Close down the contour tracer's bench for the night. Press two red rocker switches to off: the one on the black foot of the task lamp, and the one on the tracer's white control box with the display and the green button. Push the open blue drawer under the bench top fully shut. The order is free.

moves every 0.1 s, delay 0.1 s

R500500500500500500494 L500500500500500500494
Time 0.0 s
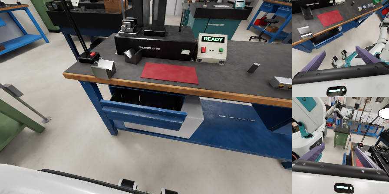C548 R558490293404528508508499600128e626530243 L446496295556582513571459443128e374489239

R498505501500501499500 L498503504501499500500
R494512503499504498478 L496508509502498501478
R488524507497508496500 L492515518503496501500
R482536510496511495478 L487523529505493502480
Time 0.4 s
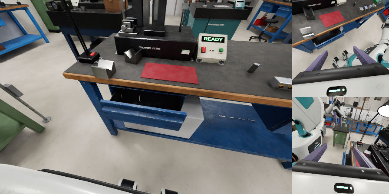C548 R555495295406531513514501599106e628532240 L444500299555582517574462444106e372491239

R478544512495513494500 L484528536507491502500
R477547513495514493482 L483530539507490503483
R478549512495515492500 L483530540507490503500
R479549512495515493483 L484530541507490504482
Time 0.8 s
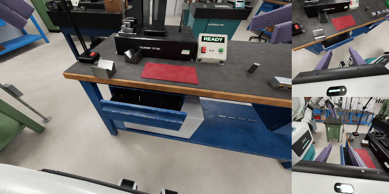C548 R545516300414543530535506593071e630536231 L437513316549581532582470452072e368498241

R479549511494515494500 L485529542507491504500
R480549511494515493483 L485529542507491504483
R480550511495515493500 L485528543506490504500
R480549510495515494483 L486527543506490504483
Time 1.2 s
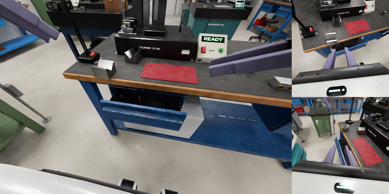C548 R536538305428554544556509582037e631537229 L431526334538580546590479462037e368500245

R481550509495515494500e496500514 L486527543506490504500
R481550508495515494480e492504523 L486527544506490504481
R481549507495515494500e487508532 L487527544506490504500
R482550508495515494500e482511538 L488525544505490503500
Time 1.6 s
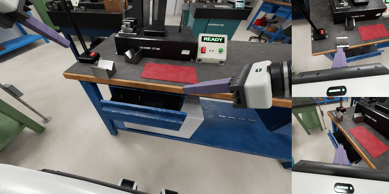C548 R527560309444563553574509567000e628540239 L425538354526578557596487474000e371496251

R482549507495515494500 L488524545505491503500
R482549506495516494500 L488524545505491504500
R482549505496516494500 L489523546505490504500e522488530
R482549504496516495500 L490522546505490504500
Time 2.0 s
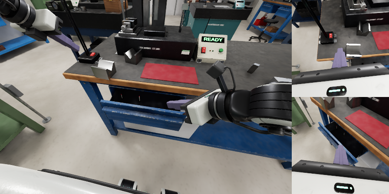C548 R519582312463572559588506547000e616549257 L420549373513575564599494487000e379490262

R483548504496515495500 L490522545504490503500
R483547503497515495500 L491520543504491503500
R486539502498512495500e463521520 L493516535503493503500e522500530
R490526501498508497500 L495511525502495502500e511507521
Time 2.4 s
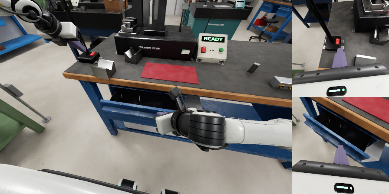C548 R511602313482577561596501527000e598561269 L416558391501573568600499500000e390488277

R495513500499505498500 L498505514502497501500e504507512
R498505499
L500499501501499500500
hold
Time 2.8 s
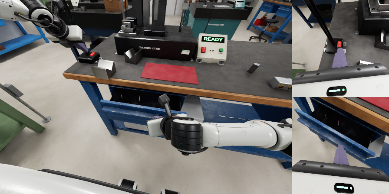C548 R510606313486578562597500523000e594563271 L416560395498572570600500503000e391490280

hold
R500500501 L500500501
R501503504 L500500507
R501506508 L499502515
R502510513 L499505525
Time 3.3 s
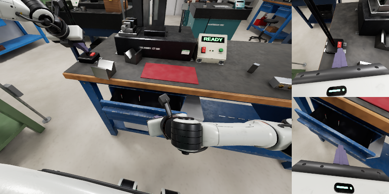C548 R510607314486578561597500523000e595563271 L415560397498572570600500503000e393492283

R503511517 L499506534
R503507517 L500509535
R503503517 L500513531
R504501522501500501500 L499516520
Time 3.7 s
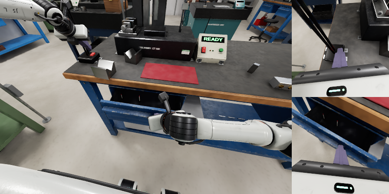C548 R511610321486578561597500523000e595563270 L415564411498572569600500503000e400500294

R506500528503500501500 L500518510
R507500533503500501500 L500516505
R507500534503500501500 L499511503
R507500533503500500500e501495502 L499506502
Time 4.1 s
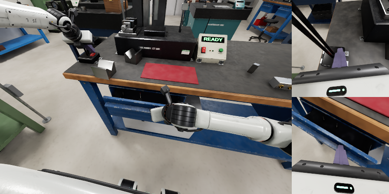C548 R514610333484576563597501524000e597563270 L415570415498572570600500503000e402503297

R507500531503501500500e500495503
R505500525503501500500e499497503
R504500517
R503500512
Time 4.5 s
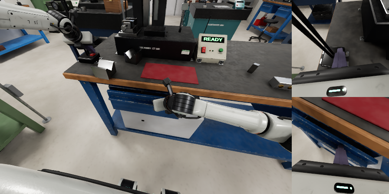C548 R516610344484573566597500524000e596561271 L415570415498571570600500503000e402503297

R503500510
hold
hold
R502497496 L500498497
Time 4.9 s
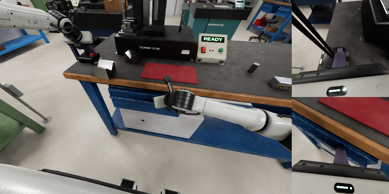C548 R516610347484573566597500524000e596560272 L415570415498571570600500503000e402503297

R505493489501501500500 L501491492499501499500
R513486479501502500500 L506478481499502498500
R525479473502505500500 L509470471499503497540
R534475474503506499500 L507471462499502498540
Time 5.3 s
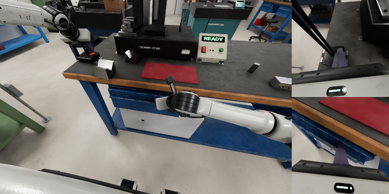C548 R521605340486572568598500521000e603559267 L417563409501572569600498501000e397497290

R539474478502506499500e529485479 L502476457499500500540e477480466
R541473482502505499500e530481476 L496479457499499501540e478484464
R542474485502505499500e529482473 L492481460500498501540e482486466
R543473490502505500500e528482470 L495486470500498502540e488490474
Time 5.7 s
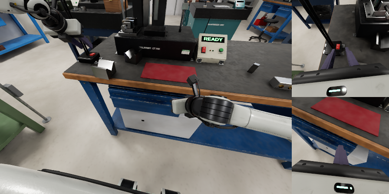C548 R538594331492569572599498513000e616552256 L417553391501572569600498501061e387489274

R544472494502505500500e526481468 L499492481500498502540e495493485
R543472502503505500500e522482469 L500498491500499501537e499496493
R542472509503505500500 Le500498498
R539473519503505500500 L500500500
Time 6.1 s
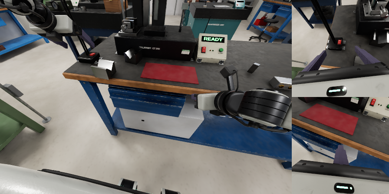C548 R557581330497566575600498505000e626544242 L416550384498571570600500502128e386487270

R535476529504505499500
R530480537504505499500
R524482542504504500500
R519484546505504501500
